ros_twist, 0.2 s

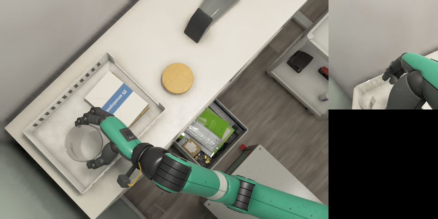R 750 321 1260, 39 66 -64, 86 -51 0, 92, tips 21 3 153, 30 115 155, 5 116 154. Camera 577 213 2125, 10 -11 -99, -72 -70 0

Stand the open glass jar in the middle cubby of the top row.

twist: {linear: {x: 0.000, y: -0.007, z: 0.138}, angular: {x: 0.00, y: 0.01, z: 0.00}}
gripper: {position: 0.077}
thumb: {thumb_x: 0.000, thumb_y: 0.008, thumb_z: 0.001}
index: {index_x: 0.000, index_y: -0.007, index_z: 0.000}
middle: {middle_x: -0.001, middle_y: -0.009, middle_z: 0.000}
